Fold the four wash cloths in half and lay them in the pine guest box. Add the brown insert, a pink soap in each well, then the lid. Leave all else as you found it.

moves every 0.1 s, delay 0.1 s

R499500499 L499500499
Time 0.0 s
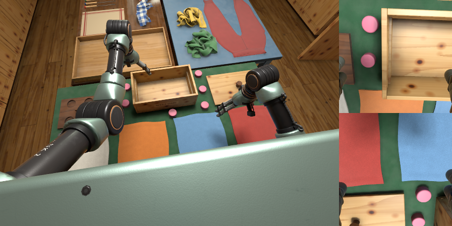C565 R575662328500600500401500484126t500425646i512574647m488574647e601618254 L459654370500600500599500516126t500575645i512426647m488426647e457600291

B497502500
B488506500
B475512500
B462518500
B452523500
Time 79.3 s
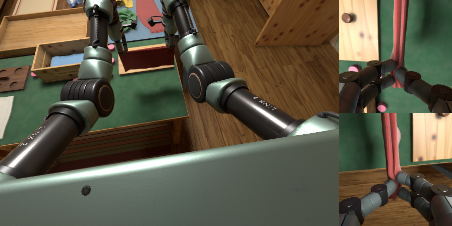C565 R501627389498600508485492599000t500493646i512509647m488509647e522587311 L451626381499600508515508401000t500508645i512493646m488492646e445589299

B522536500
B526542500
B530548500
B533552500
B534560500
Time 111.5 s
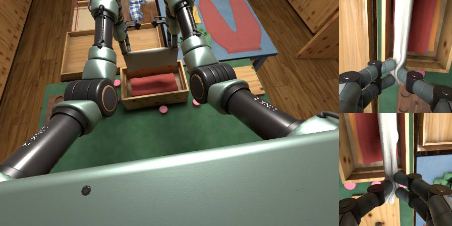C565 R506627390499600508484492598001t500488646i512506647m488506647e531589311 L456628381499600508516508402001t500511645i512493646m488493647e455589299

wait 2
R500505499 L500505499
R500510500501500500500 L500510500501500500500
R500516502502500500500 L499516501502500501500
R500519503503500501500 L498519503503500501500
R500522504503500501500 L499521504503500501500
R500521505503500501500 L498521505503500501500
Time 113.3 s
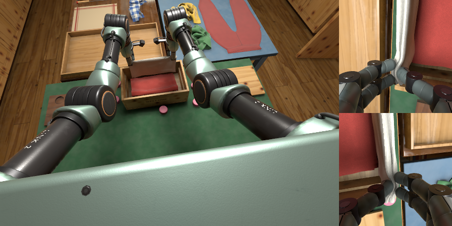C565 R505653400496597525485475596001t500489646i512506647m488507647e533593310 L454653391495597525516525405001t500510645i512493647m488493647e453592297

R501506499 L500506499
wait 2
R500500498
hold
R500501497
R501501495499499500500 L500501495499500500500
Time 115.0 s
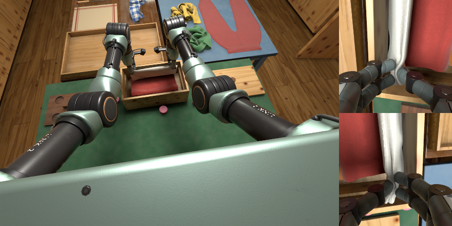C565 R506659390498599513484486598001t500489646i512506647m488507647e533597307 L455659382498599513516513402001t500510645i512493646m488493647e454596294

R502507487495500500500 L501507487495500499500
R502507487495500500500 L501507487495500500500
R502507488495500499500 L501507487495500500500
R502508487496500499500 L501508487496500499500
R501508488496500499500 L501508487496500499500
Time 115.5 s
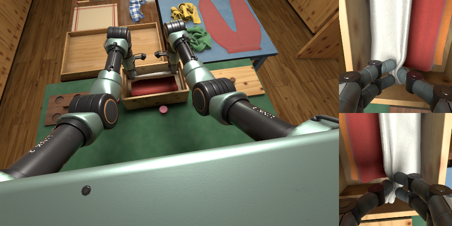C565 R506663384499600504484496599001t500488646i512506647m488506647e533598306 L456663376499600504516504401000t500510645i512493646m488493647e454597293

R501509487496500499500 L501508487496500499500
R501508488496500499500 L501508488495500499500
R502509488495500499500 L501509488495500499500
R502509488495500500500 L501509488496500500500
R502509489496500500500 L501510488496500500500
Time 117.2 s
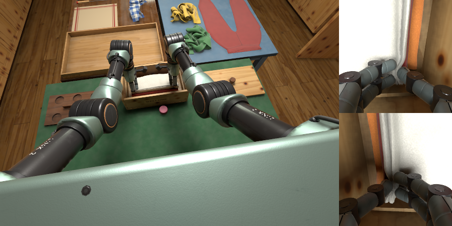C565 R508673372502599488484512598000t500488646i512505647m488506647e534599305 L457673363502599488516488402000t500511646i512493646m488493646e453600292

Rt500484499i500521500m500521500 Lt500517500i500481500m500482500
Rt500481500i500521500m500521500 Lt500519501i500478501m500479501
Ri500516501 Li500484501
Rt500494500i500507500m500506500 Lt500506500i500493500m500493500
Rt500499500i500502500 Lt500501500i500499500m500498500
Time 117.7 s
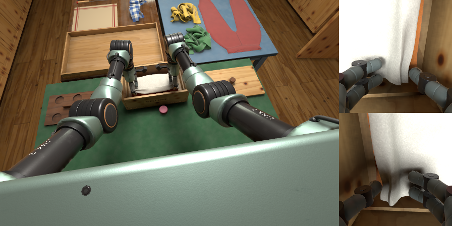C565 R508673372502599488484512598038t500471645i512526647m488527646e534599305 L457673363502599488516488402039t500528645i512473646m488473646e453600292

hold
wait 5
L500499499
R500495500 L500494500
R500488501501500500500 L500488502501500500500
R500481504502500500500 L500482504502500500500
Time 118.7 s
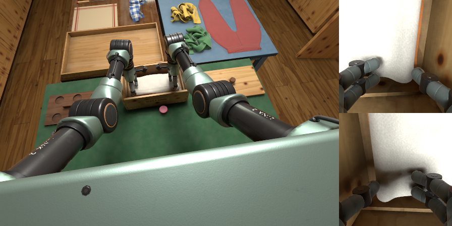C565 R508673372502599488484512598041t500470645i512529647m488528646e534599305 L457672363502599488516488402041t500530645i512472646m488471646e453600292

R500478506502500500500 L500478506502500501500
R499476509504500501500 L499476508503500501500
R499477511505499501500 L499476511505500501500
R499478512505499501500 L499478513506500501500
R499478514505500501500 L499479513505500501500
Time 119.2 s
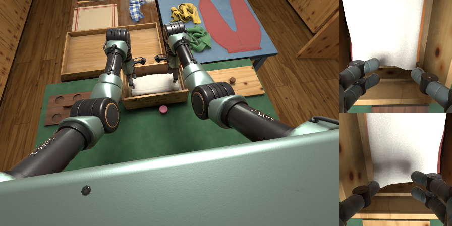C565 R507662376501600494484506598041t500470645i512529647m488528646e533600304 L457661368501600493516493402041t500530645i512472646m488471646e454600292

R499483511504500500500 L499484511504500501500
R499489508503500500500 L499489508503500500500
L500495504
R500498501
hold
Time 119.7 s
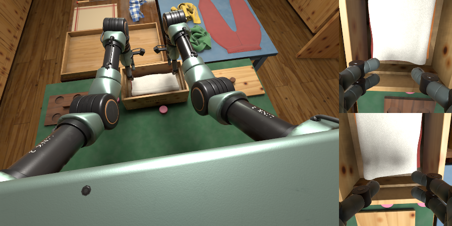C565 R507654382500600500483500599041t500470645i512529647m488528646e532597306 L456654373500600500516500401041t500530645i512472646m488471646e454597293

hold
hold
L499500498
hold
hold
L500500498
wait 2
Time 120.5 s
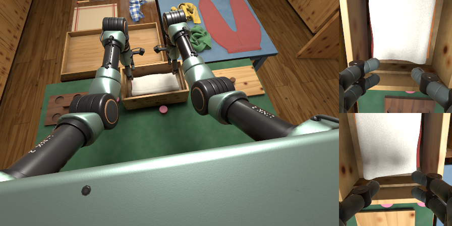C565 R507654382500600500483500599041t500470645i512529647m488528646e533597306 L456654373500600500517500401041t500530645i512472646m488471646e454597293

L491500496
L481500494
L469501491
L462501490
L459501488
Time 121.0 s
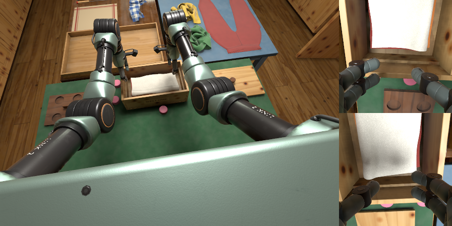C565 R507654382500600500483500599041t500470645i512529647m488528646e532597306 L447654371500600500516500401041t500530645i512472646m488471646e451600291

L458501487
L459500487500501500500
L460500487
L460501486
L460504484
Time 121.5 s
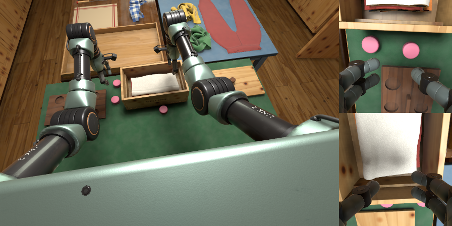C565 R507654382500600500483500599041t500470645i512529647m488528646e533597306 L426654365500600500516500401041t500530645i512472646m488471646e439606287

L460505484
L460506483
L460508482
L462510482
L462511482
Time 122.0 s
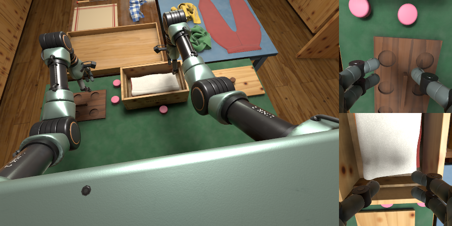C565 R507654382500600500483500599041t500470645i512529647m488528646e533597306 L406657357500600500516500401041t500530645i512472646m488471646e425609280

L463511483
L464513483
L466515485
L466519486
L471522488
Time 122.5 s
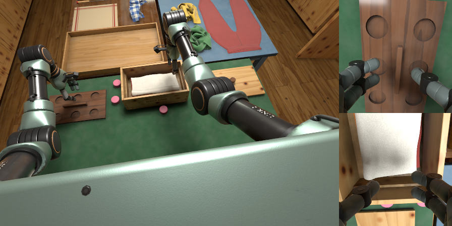C565 R507654382500600500483500599041t500470645i512529647m488528646e533597306 L389663350500600500516500401041t500530645i512472646m488471646e413609274

L477521490
L484516492
L492508496
L498503498
hold
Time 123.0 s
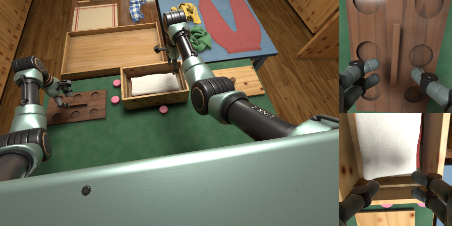C565 R507654382500600500483500599041t500470645i512529647m488528646e533597306 L378671346500600500516500401041t500530645i512472646m488471646e408608272

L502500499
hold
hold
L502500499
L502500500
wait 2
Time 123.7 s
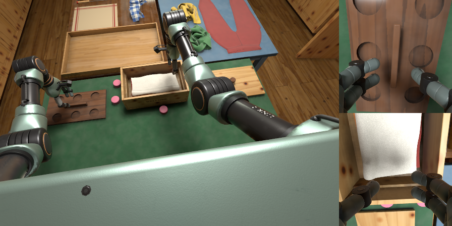C565 R507654382500600500483500599041t500470645i512529647m488528646e533597306 L378672346500600500516500401041t500530645i512472646m488471646e408608272

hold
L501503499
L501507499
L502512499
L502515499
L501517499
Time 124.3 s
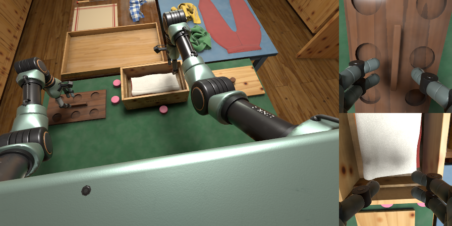C565 R507654382500600500483500599041t500470645i512529647m488528646e533597306 L378674346500600500516500401041t500530645i512472646m488471646e409608272

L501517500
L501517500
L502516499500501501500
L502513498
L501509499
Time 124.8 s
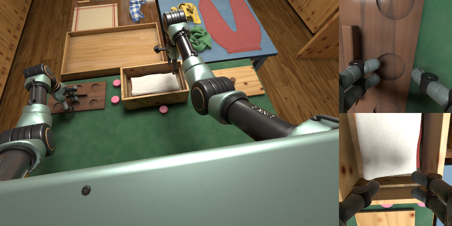C565 R507654382500600500483500599041t500470645i512529647m488528646e533597306 L378683346500600500515500401041t500530645i512472646m488471646e410606275

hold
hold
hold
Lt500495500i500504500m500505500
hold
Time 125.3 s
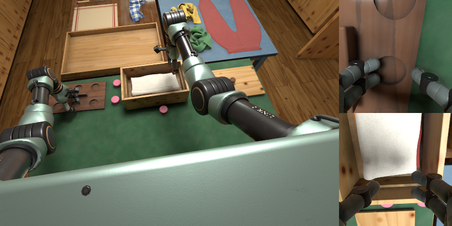C565 R507654382500600500483500599041t500470645i512529647m488528646e533597306 L378685346500600500515500401041t500529645i512472646m488472646e411606276

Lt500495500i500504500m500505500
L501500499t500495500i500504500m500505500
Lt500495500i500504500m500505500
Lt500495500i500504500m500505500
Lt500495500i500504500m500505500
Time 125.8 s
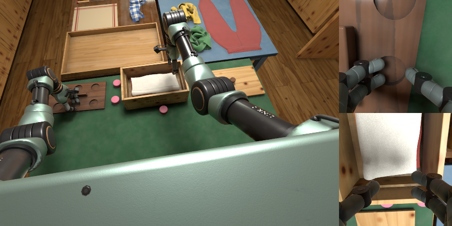C565 R507654382500600500483500599041t500470645i512529647m488528646e533597306 L378685346500600500515500401025t500521645i512478646m488480646e411606276

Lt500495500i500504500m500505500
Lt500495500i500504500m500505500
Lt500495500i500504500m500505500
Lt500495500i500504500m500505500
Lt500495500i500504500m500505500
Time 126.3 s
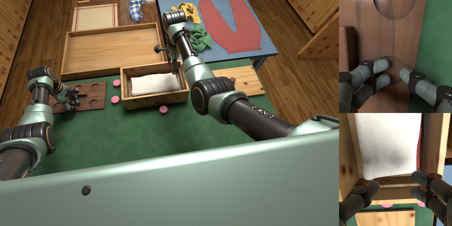C565 R507654382500600500483500599041t500470645i512529647m488528646e533597306 L378685346500600500515500401011t500513645i512484646m488487647e411606276

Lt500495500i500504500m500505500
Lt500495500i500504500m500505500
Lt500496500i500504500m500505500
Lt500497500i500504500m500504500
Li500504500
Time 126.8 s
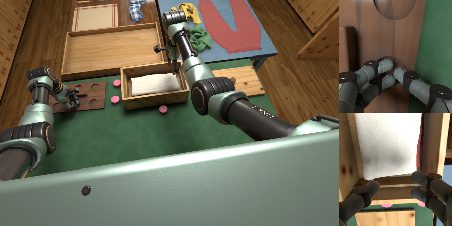C565 R507654382500600500483500599041t500470645i512529647m488528646e533597306 L378685346500600500515500401000t500506645i512490646m488494647e411606276

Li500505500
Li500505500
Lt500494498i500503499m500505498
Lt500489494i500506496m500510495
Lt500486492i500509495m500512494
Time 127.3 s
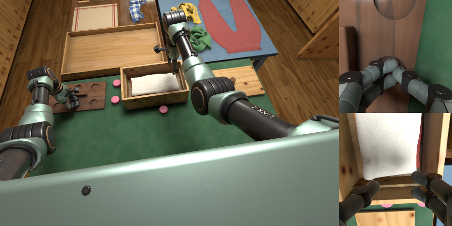C565 R507654382500600500483500599041t500470645i512529647m488528646e533597306 L378685346500600500515500401000t500504645i512495646m488496647e411606276

Lt500487493
Lt500490495i500507497m500509496
L501497499t500496497i500502499m500503498
L501494499500501500500t500511500i500490501m500490500
L500491499500502500500t500518501i500486501m500480501
L500488500500503500500t500522502i500481501
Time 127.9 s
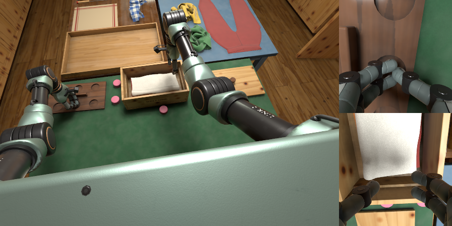C565 R507654382500600500483500599041t500470645i512529647m488528646e533597306 L378684346500600499514500401000t500507644i512492645m488493645e411606275

L500487501500503500500t500516501i500486501m500485501
L500487502m500493500
L499489503t500502500
L499488506
L499491506
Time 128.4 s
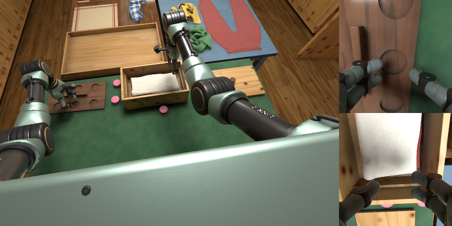C565 R507654382500600500483500599041t500470645i512529647m488528646e533597306 L377678347500600500511500401034t500526645i512475647m488475647e410606275

L500494505
L500497502
hold
hold
hold
B502500500
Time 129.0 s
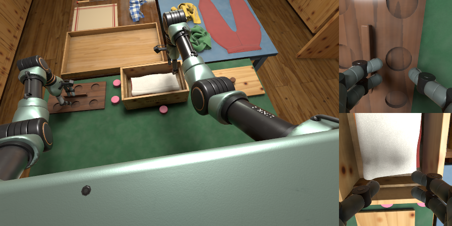C565 R507654382500600500483500599041t500470645i512529647m488528646e533597306 L377675349500600500511500401034t500526645i512475647m488475647e409604277

B511500500
B523500500
B530500500
B527500500
B516500500
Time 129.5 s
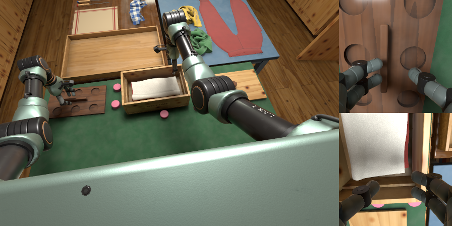C565 R507654383500600500483500599041t500470645i512529647m488528646e533596306 L377675350500600500511500401034t500526645i512475647m488475647e409603277

L502498496501500500500
L502495491
hold
hold
hold
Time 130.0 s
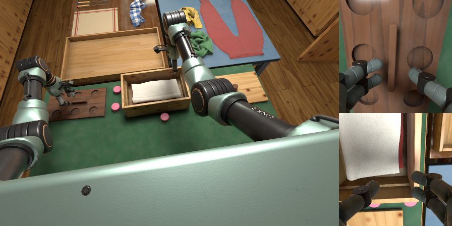C565 R507653382500600500483500599041t500470645i512529647m488528646e533598307 L377674349500600500511501401034t500526645i512475647m488475647e409605278

R501504504
hold
hold
hold
hold
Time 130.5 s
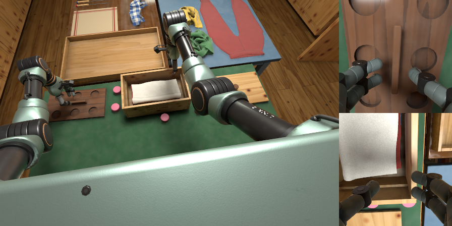C565 R507654382500600500483500599041t500470645i512529647m488528646e533597306 L377675349500600500511500401034t500526645i512475647m488475647e409604277

L501503500
L501507501
L501510499
L501511498
L500512497
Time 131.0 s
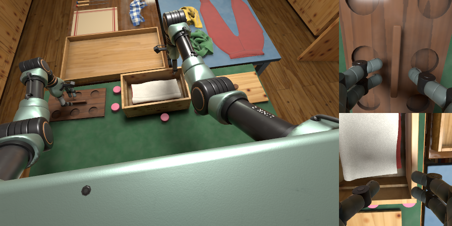C565 R507654382500600500483500599041t500470645i512529647m488528646e533597306 L377678349500600500511500401034t500526645i512475647m488475647e409604278

L500513498
L500513499
L501512500
L501510499
L501507499
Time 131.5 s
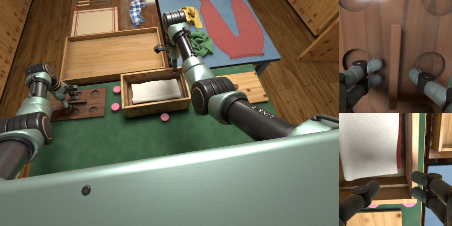C565 R507654382500600500483500599041t500470645i512529647m488528646e533597306 L377685349500600500511500401034t500526645i512475647m488475647e410601281

hold
L501501498
hold
hold
Lt500496500i500505500m500505500
hold
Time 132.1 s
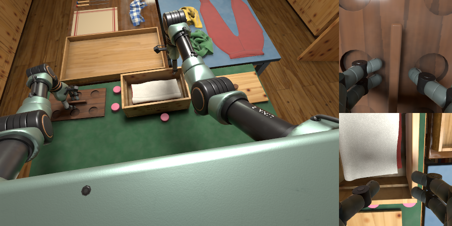C565 R507654382500600500483500599041t500470645i512529647m488528646e533597306 L376686349500600500511500401034t500526645i512475647m488475647e410601282

Lt500496500i500505500m500505500
Lt500496500i500505500m500505500
Lt500496500i500505500m500505500
Lt500499500i500501500m500501500
Lt500496499i500503499m500503499
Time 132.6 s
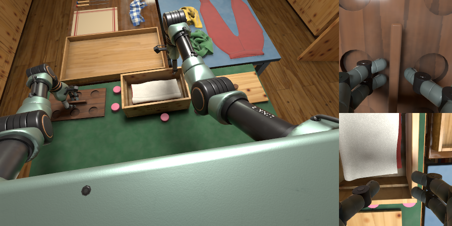C565 R507654382500600500483500599041t500470645i512529647m488528646e533597306 L376686349500600500511500401021t500520645i512481647m488482647e410601282

Lt500493498i500506498m500506498
Lt500493498
hold
Lt500497499i500504499m500504499
hold
